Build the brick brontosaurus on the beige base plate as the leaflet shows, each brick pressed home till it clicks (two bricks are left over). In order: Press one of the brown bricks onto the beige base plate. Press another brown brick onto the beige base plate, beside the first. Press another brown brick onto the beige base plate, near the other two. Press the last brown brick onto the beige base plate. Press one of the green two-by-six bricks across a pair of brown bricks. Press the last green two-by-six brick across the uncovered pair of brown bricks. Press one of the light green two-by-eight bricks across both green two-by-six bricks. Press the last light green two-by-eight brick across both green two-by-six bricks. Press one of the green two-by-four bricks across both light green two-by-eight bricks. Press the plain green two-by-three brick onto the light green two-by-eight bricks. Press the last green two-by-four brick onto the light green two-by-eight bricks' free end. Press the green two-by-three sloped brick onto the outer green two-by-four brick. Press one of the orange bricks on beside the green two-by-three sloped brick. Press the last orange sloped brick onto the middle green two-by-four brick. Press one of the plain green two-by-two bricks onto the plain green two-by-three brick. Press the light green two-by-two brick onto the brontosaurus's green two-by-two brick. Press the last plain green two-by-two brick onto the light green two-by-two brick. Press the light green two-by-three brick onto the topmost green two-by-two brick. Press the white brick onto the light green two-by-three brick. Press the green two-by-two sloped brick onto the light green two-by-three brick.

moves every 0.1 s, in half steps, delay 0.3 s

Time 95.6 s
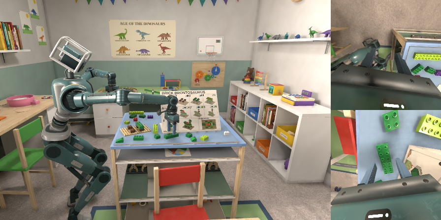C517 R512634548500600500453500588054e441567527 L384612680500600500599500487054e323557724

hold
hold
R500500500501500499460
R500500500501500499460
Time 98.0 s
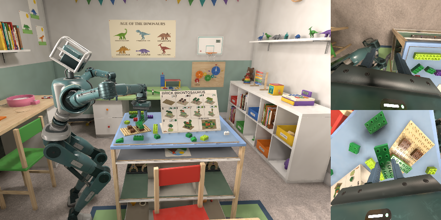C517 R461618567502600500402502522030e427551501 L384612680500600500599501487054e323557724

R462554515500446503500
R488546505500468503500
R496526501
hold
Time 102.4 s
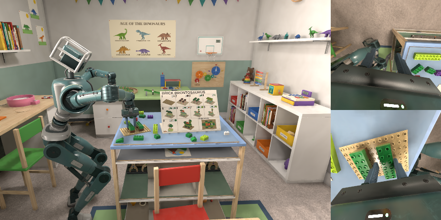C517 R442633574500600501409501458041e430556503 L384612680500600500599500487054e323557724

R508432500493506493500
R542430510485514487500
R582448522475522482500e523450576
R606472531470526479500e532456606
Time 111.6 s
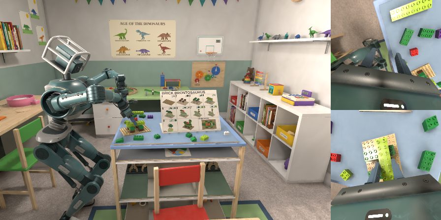C517 R450626571542588521542502409030e417554490 L411612645500600501589500455054e369557706

R499498501
R500504500
R500506500
R500510500
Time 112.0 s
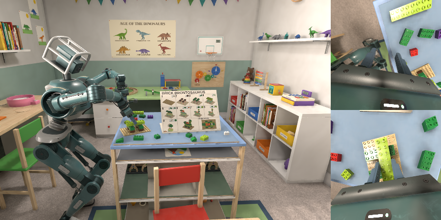C517 R450625572542589521542502409030e417554490 L412612645500600501589500455054e369557706

R500518500
R500528500
R500536500
R499540499501500504500
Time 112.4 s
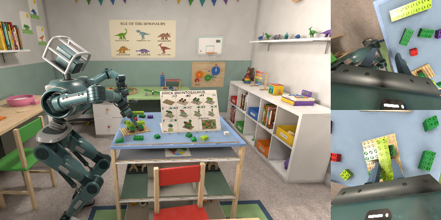C517 R450626572542588521542501409030e417554491 L412612645500600501589500455054e369557706

R499536499
hold
hold
R499518499498500504500
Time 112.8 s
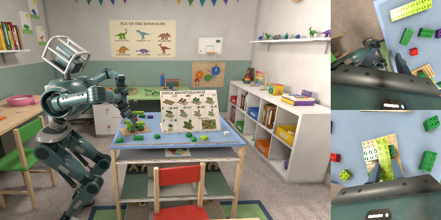C517 R450627572544587521542501409030e418555490 L411612645500600501589500455054e369557706

R500504500499502501511e500492503
R500500500500502500500
hold
hold
R500494500 L501500501500496500493
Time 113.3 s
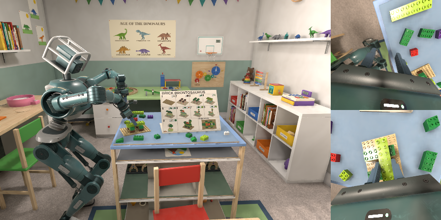C517 R450627572544587521542501409031e417555490 L412613645500600501589501455054e369557706

R499464499497502503500 L512506510500472500500
R495436491497504506500 L524510521500444500500
R475440458494510514500 L533514530500422500500
R454464420490516522513 L537514531500412500500e499502501
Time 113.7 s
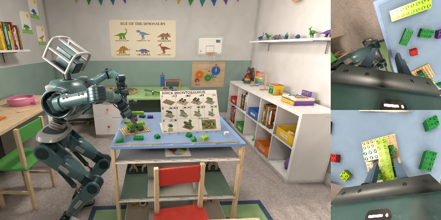C517 R450627572544587521541501409041e417554491 L412612645500600501590500456054e369557706

R443482398489520526500 L538516533501410499500e501498499
R439490394489522526500 L538516533503410500500
R437494392490522528500 L538516533500410500500
R436496391490522528500e436510426 L538516533501410499500
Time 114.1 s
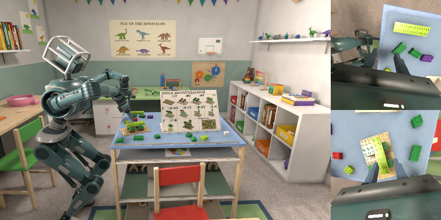C517 R445615563537592515535501406045e412548484 L418615650499600500600501506047e369558707

R436498391492520527500e430516429 L538518533501408499500
R437498398493520528500e428524430 L538518533501408499500
R443498408494520527500e432528440 L537520531501410499500
R453500424496516522500 L534522531500414500500
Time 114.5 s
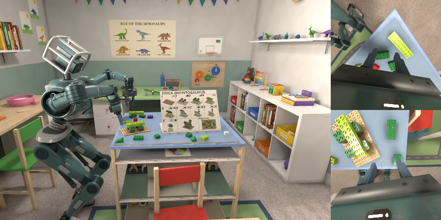C517 R432613541519598505520501402054e400549468 L426618657499600500575501566047e370559707

R471500453 L529524525500428500500
R490500483497504506500 L523522520501446499500e513498494
L514514512503470500500
hold
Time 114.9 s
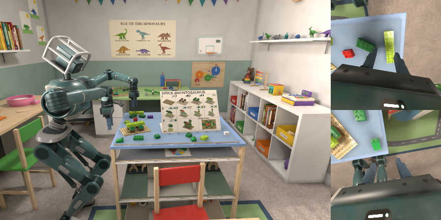C517 R420613522502600501507501400054e385554456 L434622664499600500518500598047e372560706

R499502499500500500500
hold
hold
L497518500499500499500
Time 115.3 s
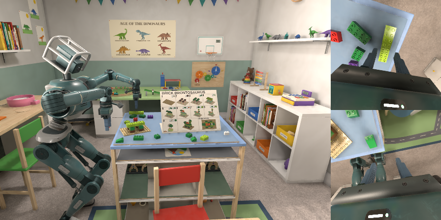C517 R418613520500600500505500400054e384555455 L437625667499600500492500600047e374559705

L497534500499502496500
L499540501
L500536500
L500530500
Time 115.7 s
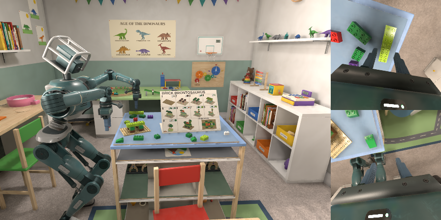C517 R418613520500600500505500400054e384555454 L437626667500600500493500600047e374560705

L500520500
L500508500
hold
hold
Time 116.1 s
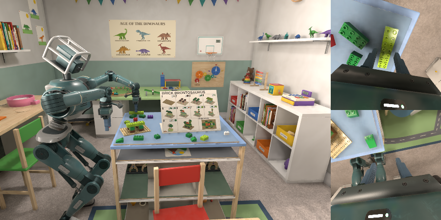C517 R418613520500600500505500400054e384555454 L437634667501600500494500600047e374563705

L500500500500500500460
L500500500500500500460
L500500500500500500460
L500500500500500500466
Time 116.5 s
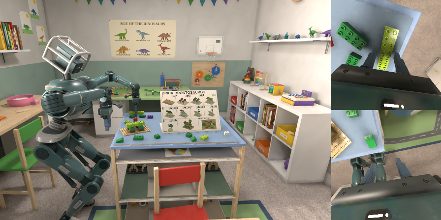C517 R418613520500600500505500400054e384555454 L437635667501600500494500600047e374563706

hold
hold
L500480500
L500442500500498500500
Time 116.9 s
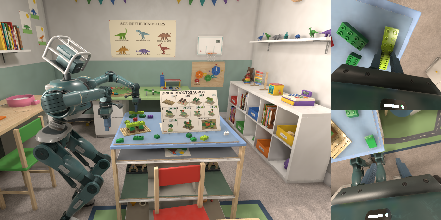C517 R418613520500600500505500400054e384555454 L437635667501600500494500600025e374563706

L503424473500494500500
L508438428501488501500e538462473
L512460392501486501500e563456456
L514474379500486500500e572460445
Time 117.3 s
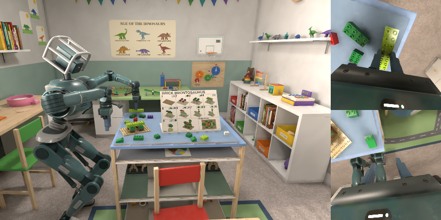C517 R418613520500600500505500400054e384555454 L437627667502600500492500600025e373562706

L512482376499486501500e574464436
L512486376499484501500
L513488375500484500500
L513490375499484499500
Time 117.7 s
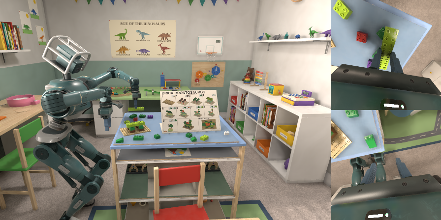C517 R418613520500600500505500400054e384555454 L439619644501600501482499598025e384553698

L513490375499486499500
L513490375499486499500
L514494376500486500500e549486396
L513500377499486501500e542490394
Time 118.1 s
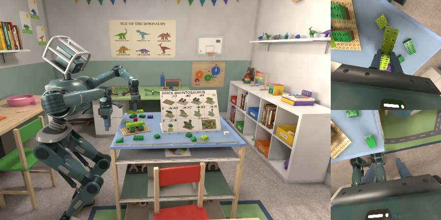C517 R418613520500600500505500400054e384555454 L442617618501600501471500596024e399548681

L511508393500486500500
L508518414499490499500
L506520444499494499500
L503516476
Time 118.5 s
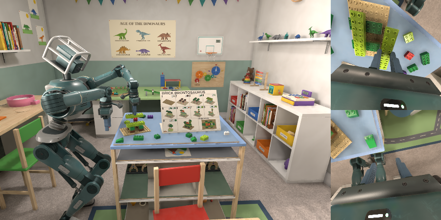C517 R418613520500600500505500400054e384555454 L445616591500600501461499592024e410545659

L500510497
hold
L501502501
hold
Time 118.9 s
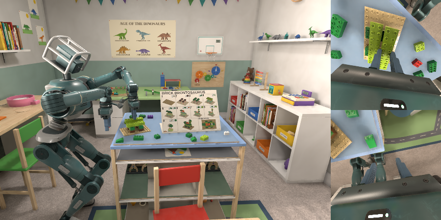C517 R418613520500600500505500400054e384555454 L446620581500600501457500590024e414547647

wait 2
L500502494500498500500
L499504490
L500506492499498499500
L500506497
